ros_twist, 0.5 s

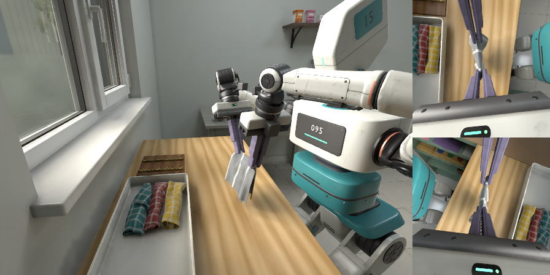R 400 -68 187, -1 47 -88, 100 1 0, 3. L 401 32 186, 0 -26 -97, -100 -1 0, 9. Base. Camera 725 546 485, -30 -89 -34, -95 32 -1

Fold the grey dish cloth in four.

right_twist: {linear: {x: 0.001, y: 0.002, z: 0.001}, angular: {x: 0.00, y: 0.00, z: 0.00}}
right_gripper: {position: 0.001}
left_twist: {linear: {x: 0.001, y: 0.002, z: 0.000}, angular: {x: 0.00, y: 0.00, z: 0.00}}
left_gripper: {position: 0.006}
cmd_vel: {linear: {x: 0.084, y: -0.004}, angular: {z: -0.179}}
